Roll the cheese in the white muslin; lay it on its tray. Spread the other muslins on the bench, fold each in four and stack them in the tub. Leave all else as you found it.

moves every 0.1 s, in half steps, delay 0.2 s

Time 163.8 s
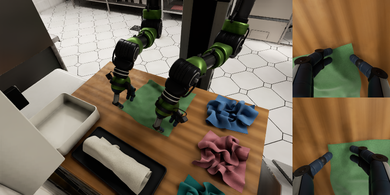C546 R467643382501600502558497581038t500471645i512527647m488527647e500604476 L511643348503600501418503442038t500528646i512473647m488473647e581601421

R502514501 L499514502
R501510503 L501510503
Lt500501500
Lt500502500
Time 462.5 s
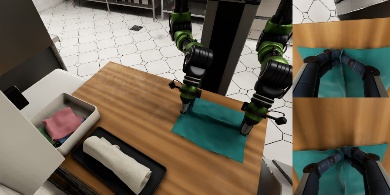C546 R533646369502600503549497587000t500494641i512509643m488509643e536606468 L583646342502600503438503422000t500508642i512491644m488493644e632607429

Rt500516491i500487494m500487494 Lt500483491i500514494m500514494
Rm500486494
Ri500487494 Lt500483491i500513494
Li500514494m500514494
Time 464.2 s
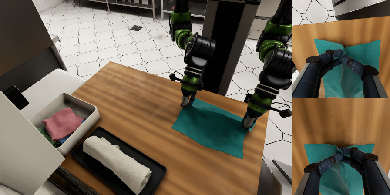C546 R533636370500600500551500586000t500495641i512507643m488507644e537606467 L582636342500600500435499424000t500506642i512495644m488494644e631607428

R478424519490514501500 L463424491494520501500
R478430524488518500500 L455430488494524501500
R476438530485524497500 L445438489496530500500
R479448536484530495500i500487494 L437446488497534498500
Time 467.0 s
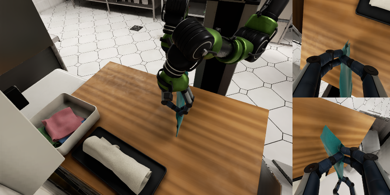C546 R530610395539576448586450490000t500495641i512507643m488507644e537607493 L519610340522596482410527533000t500505641i512495644m488494644e585586393

R511510505501522465500 L447508530503530488500
R509508504502518471500 L458508525505526489500
R509506501501512477500 L468506520503520492500
R507504500 L482502513
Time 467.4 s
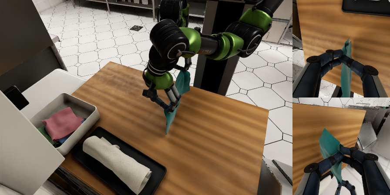C546 R531612396546568443572434479000t500495641i512507643m488507644e539606495 L510611344527594479419534548000t500505641i512495644m488494644e577580393

R504502500500504493500 L493500507501506498500m500515493
hold
hold
L502498501
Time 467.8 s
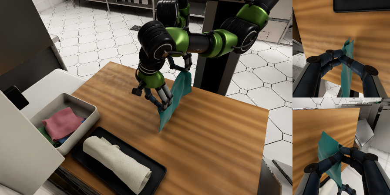C546 R532613396550564441564427475000t500495641i512507643m488507644e540606496 L505612347529593478425536556000t500505641i512495644m488494644e573577393

hold
hold
hold
R504498500 L504498500
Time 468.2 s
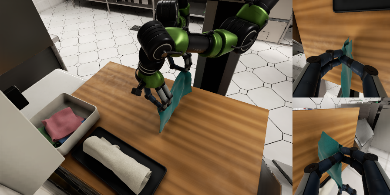C546 R532613396550563441563427475000t500495641i512507643m488507644e540606496 L505612347529593478425536556000t500505641i512495644m488494644e573577393

L506500499
R506498502
R504500500
hold
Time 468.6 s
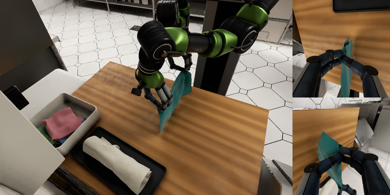C546 R532613396550563441563427475000t500495641i512507643m488507644e540606496 L505612347528593478425536556000t500505641i512495644m488494644e573577393

hold
hold
hold
hold
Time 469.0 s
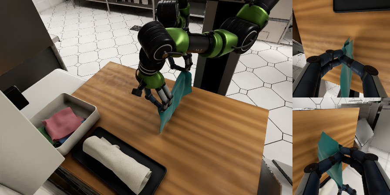C546 R533613396550563441563427475000t500495641i512507643m488507644e540606496 L505613346528593478425536556000t500505641i512495644m488494644e573577393

hold
hold
hold
hold
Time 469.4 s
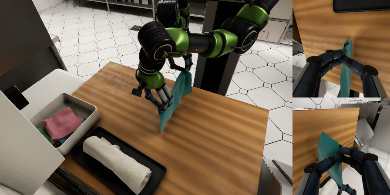C546 R533613396550563441563427475000t500495641i512507643m488507644e540606496 L505613346529593478425536556000t500505641i512495644m488494644e573577393

hold
hold
hold
hold
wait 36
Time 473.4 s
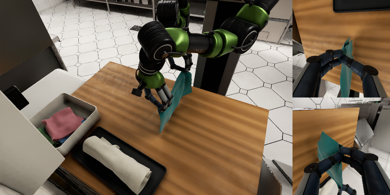C546 R533613396550563441563427475000t500495641i512507643m488507644e540606496 L505613346529593478425536556000t500505641i512495644m488494644e573577393

hold
hold
hold
hold
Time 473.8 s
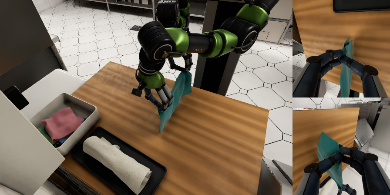C546 R533613396550563441563427475000t500495641i512507643m488507644e540606496 L505613346529593478425536556000t500505641i512495644m488494644e573577393

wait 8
R501502503502498501500 L498502503
R497508505503498499500 L494508506
R489516510504496500500 L489516510
R482524513508494503500 L485524512
R479530515508494505500 L480530516501500503500
R478534516511492509500 L479532518501500506500
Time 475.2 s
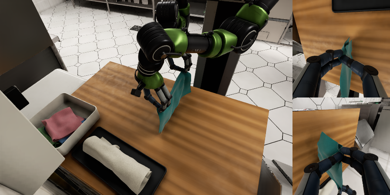C546 R532614396550564442564427474000t500495641i512507643m488507644e540606496 L504614347529593478425536556000t500505641i512495644m488494644e573577393

R479536518513494513500 L479536518505502508500
R482538517515494517500 L481538519506502509500
R482538517516496520500 L481540519507500512500
R479536518515496521500 L481538519507500512500
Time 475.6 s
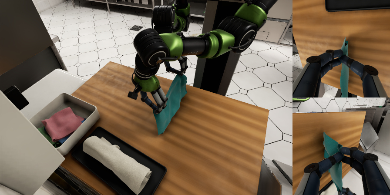C546 R528619399550569447567431473000t500495641i512507643m488507644e540606496 L501619349527594479425534556000t500505641i512495644m488494644e572577394

R476534518515498521500 L477536521506500513500
R475532520516498520500 L474532522506500513500
R474532522516498520500 L474532522506500513500
R474530522517498518500 L474532522507500512500
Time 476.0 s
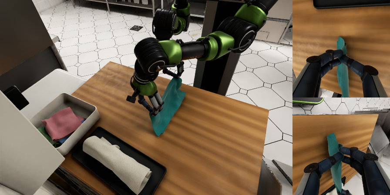C546 R524625401543578454575441470000t500495641i512507643m488507644e540606496 L497625352522596482423528558000t500505641i512495644m488494644e573578395

R474532522519498519500 L474532522505500510500
R475532520519498519500 L474532522505500510500
R475530520519500519500 L473530520502500511500
R473530520517500518500 L472530522502500511500
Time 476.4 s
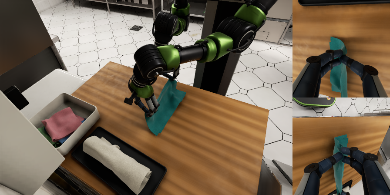C546 R520631405535585462580451466000t500495641i512507643m488507644e540606496 L492631355516598485422521558000t500505641i512495644m488494644e573578396

R473530520515502517500 L472530522502502511500
R472530522515502514500 L472530522502502508500
R472530522513500513500 L470530524502500508500
R472528522512500510500 L470528524500500507500
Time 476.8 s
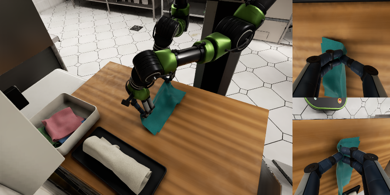C546 R515636408527592470585463462000t500495641i512507643m488507644e539606496 L488636358510599487421516559000t500505641i512495644m488494644e572578397

R472526522511500509500 L473528523500500507500
R473524520509500508500 L474524522
R478520516507500507500 L479520518
R484516514 L484512514500500504500
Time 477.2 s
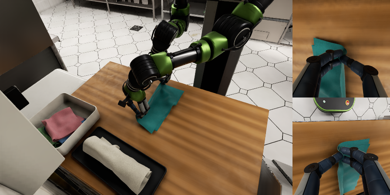C546 R510641411521595477587471459000t500496641i512507643m488507644e540606496 L482641362507599487420513559000t500505641i512495644m488494644e570576398

L490508508
R497504505 L497504505
hold
hold
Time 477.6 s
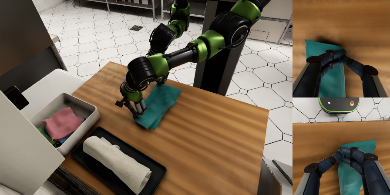C546 R507644413518596480587474458000t500496641i512507643m488507644e540606496 L479643364505599487420511559000t500505641i512495644m488494644e568574399

hold
hold
hold
hold
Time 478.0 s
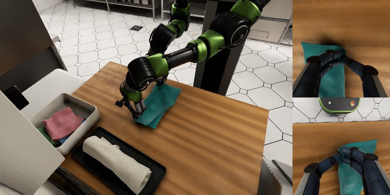C546 R506644413518596480587475458000t500496641i512507643m488507644e540606497 L479644364504599487420511559000t500505641i512495644m488494644e568574399

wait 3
Rt500513494i500489496m500489495 Lt500484491i500513494
R500500500t500510496i500492497m500492497 L502500501t500490496i500507497m500509497
Rt500508497i500493498m500493497 Lt500503502i500496501m500498501
R499500502t500503499i500497499m500497499 Lt500510504i500491503m500493503
Rt500492502i500505501m500505501 L501500503t500514503i500488502m500489502
R498498503t500487504i500509502m500509502 L498498503i500490502
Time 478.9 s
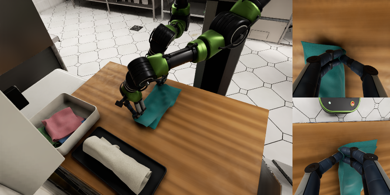C546 R506644413518596480587475458000t500496641i512508644m488507644e540606496 L479644364504599487420511559000t500506642i512494644m488493645e568574399

R497494505t500485504i500510502m500510502 L497494505t500506501
R494488506i500508501m500509501 L494488506t500504500i500496500m500496500
R493478507t500493501i500506501m500506501 L494476506t500505500i500495500m500494500
R493460507t500495500i500505500m500505500 L494458506m500495500
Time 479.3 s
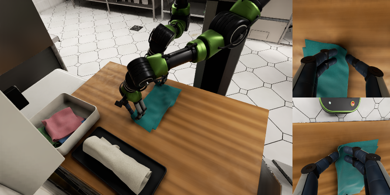C546 R505644414518596480587475458014t500484645i512515646m488515646e540606496 L478644365504599487420511559019t500519645i512483647m488483647e567574399

R492444505498494503500t500495500i500505500m500505500 L501442506502498501500t500504500i500496500m500495500
R491434496496484509500t500497500 L518434505503492502500i500497500
R490434489495472516500t500498500i500503500m500503500 L537434502504488505500t500502500i500497500
R490444482494462517500 L549446501506482506500
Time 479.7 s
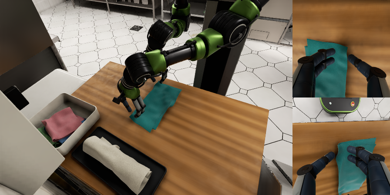C546 R504639415518596479588475459028t500476646i512522646m488522647e540606496 L477639365504599487420511559029t500524645i512478647m488477647e567574399

R490458479495458518500t500498500i500502500m500502500 L555458500506480509500t500502500i500498500m500498500
R486472477495456518500 L554472504507478507500
R485482476496454517500t500498500i500502500m500502500 L554482508507476507500t500502500i500498500m500498500
R481488474499454516500 L551488514507474507500
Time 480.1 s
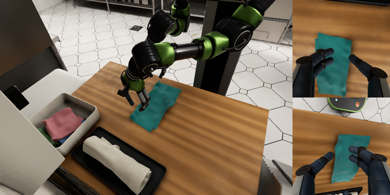C546 R502630412514597479595481475034t500474646i512525646m488525647e539606494 L483630366502599490415507553034t500526645i512475647m488475647e574581401

R481490471500454514500t500498500i500502500m500502500 L552490519507470507500t500502500i500498500m500498500
R480492468501454513500i500502500 L551492521507468507500
R478494467502454511500t500498500i500502500m500502500 L553494522507468507500t500502500i500498500m500498500
R477496466502452511500 L553496522507468507500
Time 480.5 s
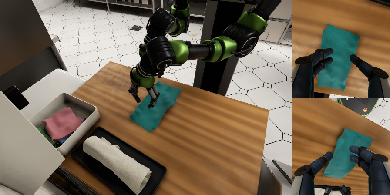C546 R499628408511598482599489500038t500472646i512527646m488527647e539607492 L490628368499600494409501541038t500528645i512473647m488473647e582589403

R478496464503452509500i500501500m500502500 L553496522508466505500
R478496464503452509500i500501500m500501500 L554498520507466504500t500501500m500499500
R481498464503452509500t500499500i500501500m500501500 L553500517508466503500i500499500m500499500
R481500464503454507500 L554502516508466503500
